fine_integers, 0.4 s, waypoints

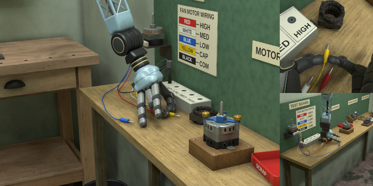R 717 -278 7, 17 -56 -81, -91 -41 10, 8, tips 0 -19 156, 30 123 158, 0 13 159, -30 124 158. Camera -238 -1357 522, 59 76 -29, 78 -62 -3
71715,-27804,696,22587,-14044,6365,805,0,-1853,15622,3034,12333,15829,0,1282,15888,-3034,12381,15753

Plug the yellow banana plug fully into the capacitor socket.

71516,-27878,1244,22573,-14012,6319,294,0,-1682,15678,3034,11980,16067,0,985,15746,-3034,11681,16316
